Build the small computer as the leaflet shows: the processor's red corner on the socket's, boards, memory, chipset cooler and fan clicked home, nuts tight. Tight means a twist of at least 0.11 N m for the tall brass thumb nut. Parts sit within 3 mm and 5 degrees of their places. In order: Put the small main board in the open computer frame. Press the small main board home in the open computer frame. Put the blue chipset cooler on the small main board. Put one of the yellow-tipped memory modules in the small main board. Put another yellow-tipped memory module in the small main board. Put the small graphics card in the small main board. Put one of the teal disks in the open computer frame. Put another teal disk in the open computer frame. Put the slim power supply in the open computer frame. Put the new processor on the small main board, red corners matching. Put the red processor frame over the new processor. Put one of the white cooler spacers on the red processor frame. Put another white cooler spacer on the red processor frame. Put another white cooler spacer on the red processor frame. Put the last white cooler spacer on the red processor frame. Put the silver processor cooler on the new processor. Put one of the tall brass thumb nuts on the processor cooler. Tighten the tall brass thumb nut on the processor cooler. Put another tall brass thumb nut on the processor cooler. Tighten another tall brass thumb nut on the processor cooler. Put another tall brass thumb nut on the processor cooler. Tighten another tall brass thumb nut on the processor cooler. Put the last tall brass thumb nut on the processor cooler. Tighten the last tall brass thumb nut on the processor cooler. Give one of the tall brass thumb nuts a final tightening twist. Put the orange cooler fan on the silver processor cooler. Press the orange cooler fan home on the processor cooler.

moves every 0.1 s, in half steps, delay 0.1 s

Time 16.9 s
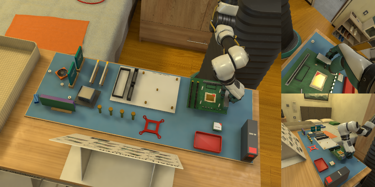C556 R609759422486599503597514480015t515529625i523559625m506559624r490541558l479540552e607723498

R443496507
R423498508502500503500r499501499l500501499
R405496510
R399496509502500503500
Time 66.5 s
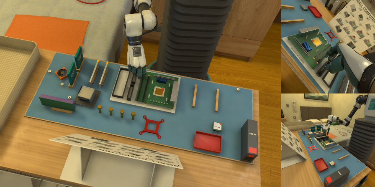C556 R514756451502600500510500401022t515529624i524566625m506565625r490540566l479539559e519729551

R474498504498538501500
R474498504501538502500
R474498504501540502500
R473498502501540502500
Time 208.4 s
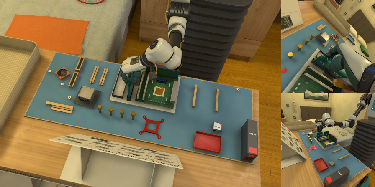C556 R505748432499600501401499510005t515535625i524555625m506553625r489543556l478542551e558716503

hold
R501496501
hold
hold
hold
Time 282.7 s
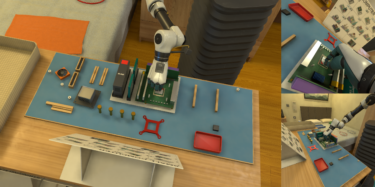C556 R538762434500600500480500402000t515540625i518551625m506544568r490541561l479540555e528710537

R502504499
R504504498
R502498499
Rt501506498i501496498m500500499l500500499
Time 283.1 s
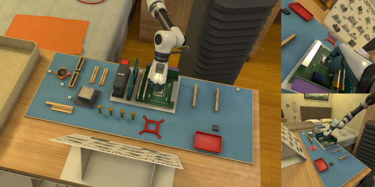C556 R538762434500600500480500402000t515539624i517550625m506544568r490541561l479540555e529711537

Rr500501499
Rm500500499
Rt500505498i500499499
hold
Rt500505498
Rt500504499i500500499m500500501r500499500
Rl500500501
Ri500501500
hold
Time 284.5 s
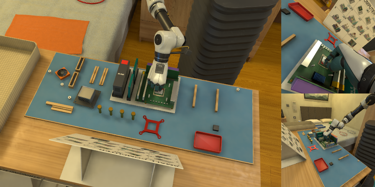C556 R538763433500600500480500402000t514538623i518549625m506544568r490541560l479540555e529711537

hold
Rt500504499
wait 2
R504478498t500503499i500502500r500500501
R502458499t500494500i499511502m500500502r500500502l500499501
R501446497t500482501i498524503m500500505l500499503
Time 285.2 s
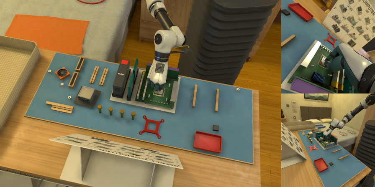C556 R538759433500600500480500402000t514537623i518550625m506544569r490541561l479540555e526708536

R502450499t500477500i498529502m500500506r500500502l500499504
R504462500i498527500r500500502
R504478500t500492500i499513498r500500502
R504490498i500503498r500500502
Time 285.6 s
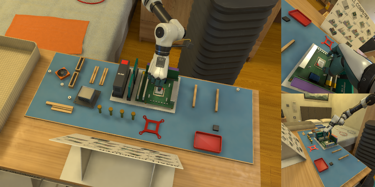C556 R538751433500600500480500402032t514515624i515580627m506544574r490541564l479539559e520700535

Rt501501500r500500502
Ri500498499
Rr500499501
hold
Rt500501501i500499500
hold
Ri500499500
Rt500501500
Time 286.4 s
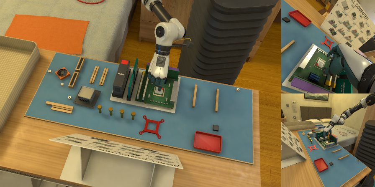C556 R538751433500600500480500402029t515516625i515577626m506544574r490540566l479539559e520700535

R502508499498500501500
R503528501
R503546501496500502500
R504552500
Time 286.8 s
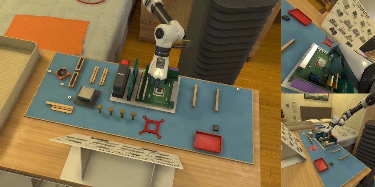C556 R538757433500600499480499402028t515517625i515577626m506544574r490540566l479539559e524706537

R504544500
R504528500498500501500
R503512501
hold
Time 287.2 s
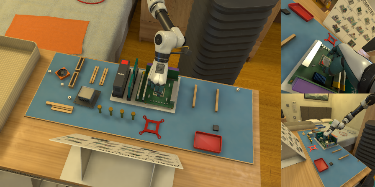C556 R538764433500600498480498402028t515517625i515577626m506544574r490540566l479539559e530712538

hold
R502498499
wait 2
R502500499
R502502499
hold
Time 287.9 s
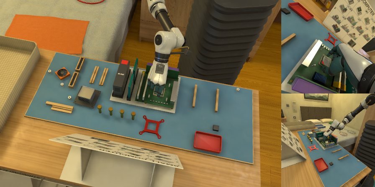C556 R538764433500600498480498402028t515517625i515577626m506544574r490540566l479539559e531713538

R502500499
hold
hold
hold
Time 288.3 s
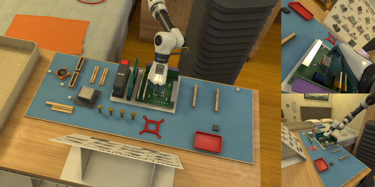C556 R538765433500600498480498402028t515517625i515577626m506544574r490540566l479539559e531713538

hold
R503498497
R502498495
R502498495
R500498496
R500498496
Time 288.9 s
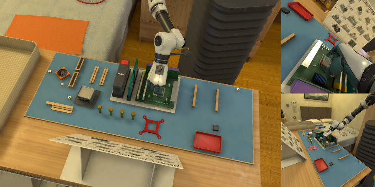C556 R538765432500600498480498402028t515517625i515577626m506544574r490540566l479539559e532713537

R500498496
R503498497
R503498497
hold
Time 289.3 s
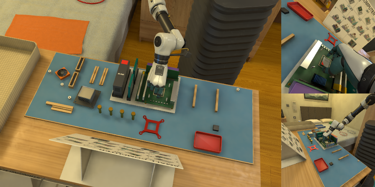C556 R538765432500600498480498402029t515517625i515577626m506544574r490540566l479539559e532714537

hold
hold
Rt501501500
hold
Rt501502500
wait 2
R503476501
R502452504
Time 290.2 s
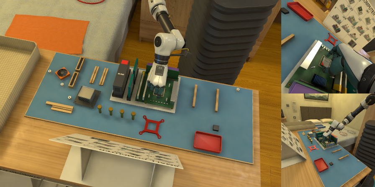C556 R538763432500600498480498402028t515518625i515577626m506544574r490540566l479539559e531713537

R502440504t500500499
R503444503t500499500
R505458502
R505474502
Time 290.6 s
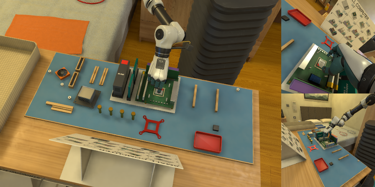C556 R538753432499600497480497402028t515517624i515577626m506544574r490540566l479539559e522703536

hold
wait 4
Rt500499500i500501500
Rt499493501i499508501
Rt499483501i499519501
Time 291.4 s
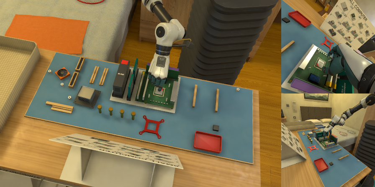C556 R538752433500600498480498402029t515517625i515577626m506544574r490540566l479539559e521701536

Rt500476499i500524498
Rt501478498i501519497
hold
hold
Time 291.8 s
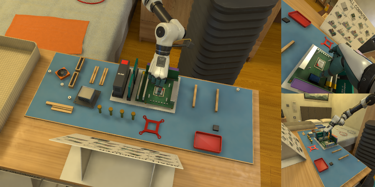C556 R538752433500600498480498402067t515491624i515601625m506544574r490540566l479539559e521701536

hold
hold
hold
R496504469t500506501i500497501
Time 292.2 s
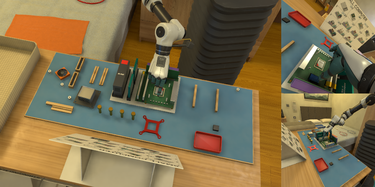C556 R538752433500600498480498402071t516488623i515604624m506544574r490540566l479539559e521701536

R491510437501500497500t500516501i500488501
R491516411500500494500t500516499i500488501
R490518402500502494500t499512494i499489496
R489522401500502494500
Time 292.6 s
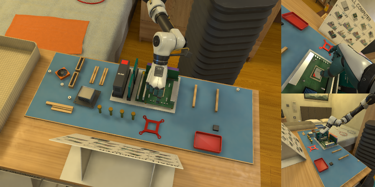C556 R535755417503600498480499402046t516506622i515590625m506544574r490540566l479539559e535715522

R489522401500502494500i500496495
R488524403498500494500t500508500i501490498m500500499r500500499
R488526408498500494500t501500500i500499498m499500500r499500500
R490526428498502496500t499499499m499500500
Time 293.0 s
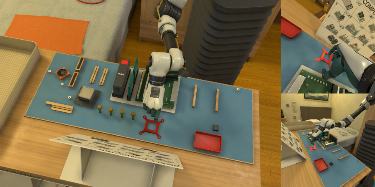C556 R533761397509600498480500402036t515511619i515581620m506544574r490540565l479539559e549716500

R495520452499502498500m500500501r500500501
R496514476t500498499i500502499m501500500
R499508492t501499500
hold
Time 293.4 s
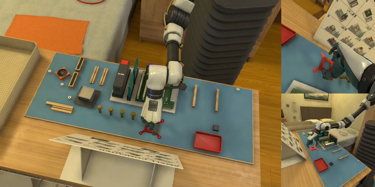C556 R533765389510600499479501402043t515507618i515586619m506544574r490540566l479539559e554714492

R501498502
hold
hold
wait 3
R502494504
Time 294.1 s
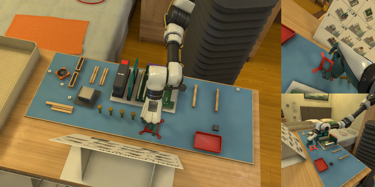C556 R533765389509600498479500402043t515507618i515586619m507544574r490540566l479539559e554714492

hold
R500494504
hold
R502496504
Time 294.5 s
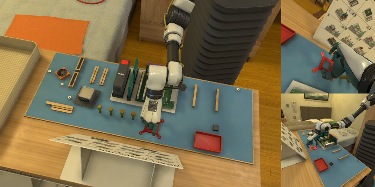C556 R532765390509600498479500402043t515507618i515586619m507544574r490540566l479539559e554714492

hold
R503498503
R499510509499500498500
R497524514499498498500
R496524512
R500514504
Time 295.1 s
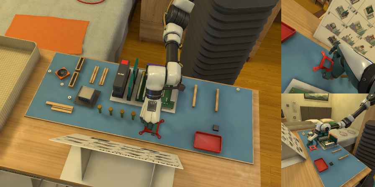C556 R532769391510599498480500402043t515507618i515586619m507544574r490540566l479539559e553715493

R503510501
R503510501
R503510503
R502510504
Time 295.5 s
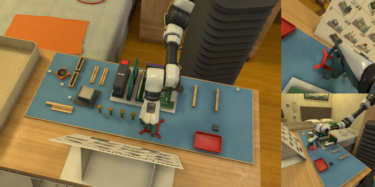C556 R532771391510599498480500402043t515507618i515586619m507544574r490540566l479539559e554715492

R502512504
Rt499501500
Rt499501500
hold
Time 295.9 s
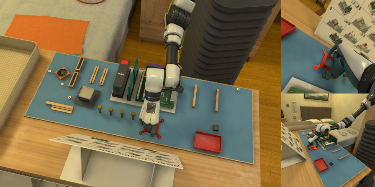C556 R532771391510599498480501402043t516507618i515586619m507544574r490540566l479539559e554714492

hold
Rt499505493i500495492
hold
Rt500506492i501495492
Rt501505495i501495495
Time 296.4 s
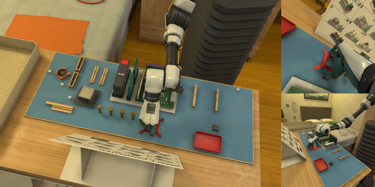C556 R532773391511599499480501402035t515512610i515581610m507544574r490540566l479539559e555715492

Rt500502501i500497501
Rt499504503i500495502m500500498r500501498l500500499
R503492503i500496502m500500497r500500497l500500498
R502488504t500505499i501495498m500500497r500500497l501500497
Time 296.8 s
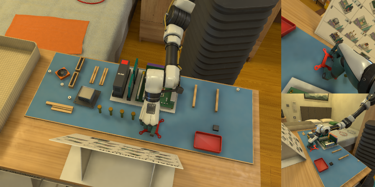C556 R532772391510599498480500402033t515513612i515579611m507544573r490540565l478539558e554715492

R502484504m500500497r500500497
R501478502
R503474501t500505499m500500497r500501498l500501498
R503474501
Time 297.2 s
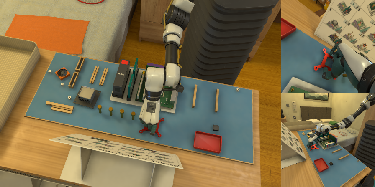C556 R532769391510599498480500402033t515514611i516579610m507544569r490540562l479539556e553715493

R503480501t500507499i500495499m500500497r500501498l500501498
R501488502t501507498i501494498m500500497r499501498l500501498
Rt501508498i501493498r499501497
Rt501509498i501492498m500501498l500501498
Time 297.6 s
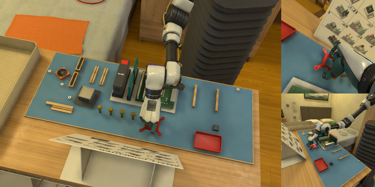C556 R532767391510599498480500402032t516514611i516579610m507544566r490542559l478541553e553715494

hold
R502492504m500501498r500501498
R502476506
R504460509
R508454531
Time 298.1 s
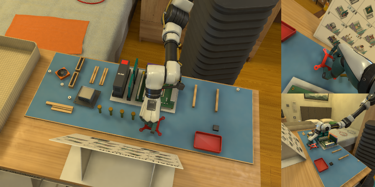C556 R532765392510599498480500402033t516514611i515579610m507545563r490543557l478542552e551715495

R513456557
R518464579503500501500
R523474592
R525484598
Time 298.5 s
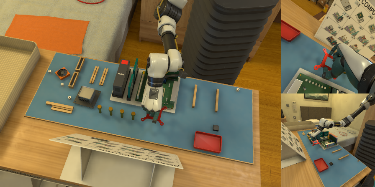C556 R534757403509600498480500402033t516514611i515579610m507545563r490543557l478542552e541716511

R524492600504500498500
R524498596504500500500
R525504591504500500500
R519510572
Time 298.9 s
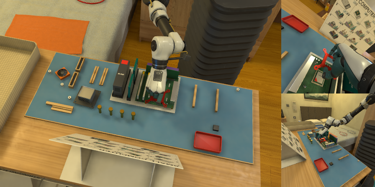C556 R538756423508600500479502402033t516514611i515579610m507545563r490543557l478542552e529710530

R513512549
R507510523
R504508509
hold
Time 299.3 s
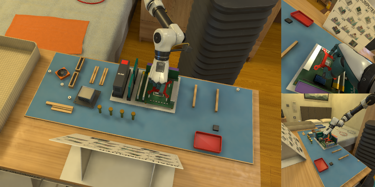C556 R540759432509600500479502402033t516514611i515579610m507545563r490543557l478542552e525707536

hold
hold
hold
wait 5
R503498497
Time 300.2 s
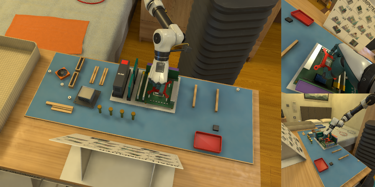C556 R540759433509600501479503402033t516514611i515579610m507545563r490543557l478542552e525707536

hold
hold
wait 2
R504502498504500498500
R503506497506500498500
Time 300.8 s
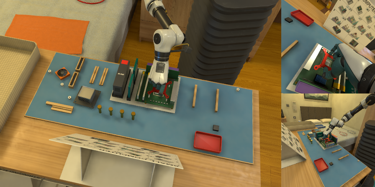C556 R540760432509600502479503402033t516514611i515579610m507545563r490543557l478542552e526708535

R503508497506500498500
R501508497
R502508499
R502496499
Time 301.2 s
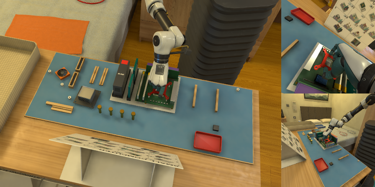C556 R541761432510599504480506402033t516514611i516579610m507545563r490543557l478542552e528710534

R503496501
hold
hold
hold
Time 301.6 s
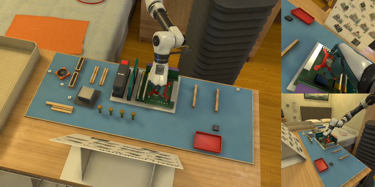C556 R541761432510599504479506402033t516514611i515579610m507545563r490543557l478542552e528710534

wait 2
R502500499
R502504499
R502508499
R502510499
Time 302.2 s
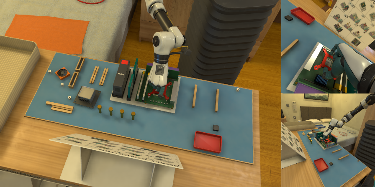C556 R540762432510599504479506402033t515514610i515579610m507545563r490543557l478542552e529710534

R504510498
R504508498
R502506499
R502508499
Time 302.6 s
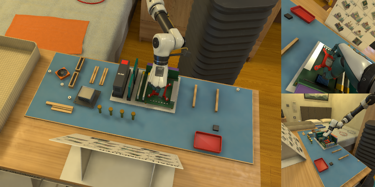C556 R541764432511599504480506402033t515514610i515579610m507545563r490543557l478542552e530712534

R502508499
R502508499
R502508499
R502508499
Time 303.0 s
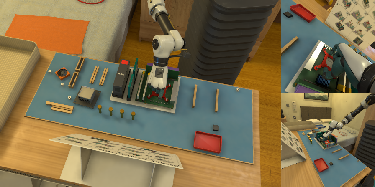C556 R540767432510599504480506402033t515514610i515579610m507545563r490543557l478542552e532714534

R502504499
hold
R502502499
hold
R502498499500500500500
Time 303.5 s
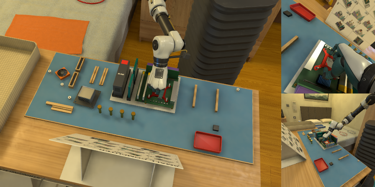C556 R540767432510599503480506402033t515513611i516578609m507545563r490543557l478542552e532714534

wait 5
Rt501509498i501494500l500500499
Rt500504499i500497500
Rt500500501i500500501l500500501
Rt500498503i500503504l500500501
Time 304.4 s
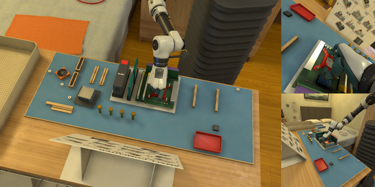C556 R540767432510599503480505402034t515513611i516578610m507545563r490543556l478542552e532714535

Rt500497504i500503505
Rt499498504
hold
Rt500499502
R503498501
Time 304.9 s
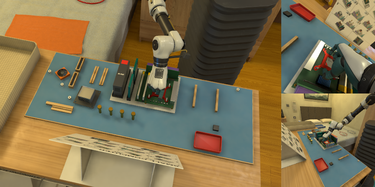C556 R540767432510599503480505402038t515510616i515581614m507545563r490543556l478542552e532714534

R503488501t499500501
R504472500t499500500i499501500
R504452498t500501498i499501501m500500501r500500501
R502442499m500499505r500499502l501498503
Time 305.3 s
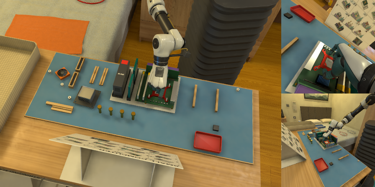C556 R541762432511599503479505402039t514510616i515582615m507545563r490543557l478542552e529711534

R500446500t501500499i500501501m500500506r500498506l501499503
R502458499m500500506r500500504l501498505
R504472498t500499500m500500505r500499503
R504484500i500501500m500499504r500500502l500499504
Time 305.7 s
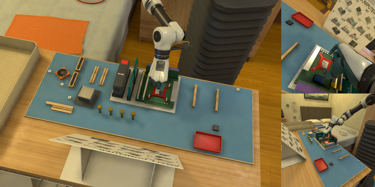C556 R541754432510599503480505402039t515510615i515583616m507544572r490541562l479539557e522703533

R502490499m500499503r500500502l500500502
R502494499r500500502l500500502
Rr500500502
hold
Rr500499501
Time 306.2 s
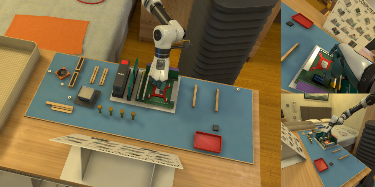C556 R541753432510599503480506402039t515510615i515584616m507544574r490540566l478539560e521702533

Rr500499501
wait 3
Rt501497503i500504504
Rt503490507i500512508
Rt497484508i500516508
Rt497483505i501515503
Rt500489502i501509500
